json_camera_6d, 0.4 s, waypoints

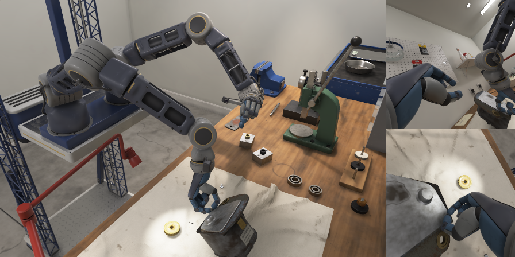R 54 222 824, 61 79 5, -75 56 34, 0, tips 14 30 90, 15 47 92, 6 38 53, -9 36 47. L 149 -19 905, -33 81 -49, -14 47 87, 6, tips 13 -26 104, 13 -53 105, 5 -36 62, -8 -34 55. Camera 704, -1 -84 -54
{"right": {"position": [0.054, 0.222, 0.824], "rotation": [-0.239, 0.247, -0.939, -0.753, 0.563, 0.340], "gripper": 0.000, "thumb": [0.014, 0.030, 0.090], "index": [0.015, 0.047, 0.092], "middle": [0.006, 0.038, 0.053], "ring": [-0.009, 0.036, 0.047]}, "left": {"position": [0.149, -0.019, 0.905], "rotation": [-0.931, -0.362, 0.040, -0.144, 0.469, 0.871], "gripper": 0.006, "thumb": [0.013, -0.026, 0.104], "index": [0.013, -0.053, 0.105], "middle": [0.005, -0.036, 0.062], "ring": [-0.008, -0.034, 0.055]}}

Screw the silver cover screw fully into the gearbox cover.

{"right": {"position": [0.054, 0.222, 0.823], "rotation": [-0.698, 0.572, -0.431, -0.374, 0.221, 0.900], "gripper": 0.000, "thumb": [0.016, 0.036, 0.088], "index": [0.017, 0.039, 0.088], "middle": [0.006, 0.038, 0.053], "ring": [-0.009, 0.036, 0.047]}, "left": {"position": [0.148, -0.019, 0.905], "rotation": [-0.931, -0.362, 0.041, -0.144, 0.469, 0.871], "gripper": 0.007, "thumb": [0.013, -0.026, 0.104], "index": [0.013, -0.053, 0.105], "middle": [0.005, -0.036, 0.062], "ring": [-0.008, -0.034, 0.055]}}
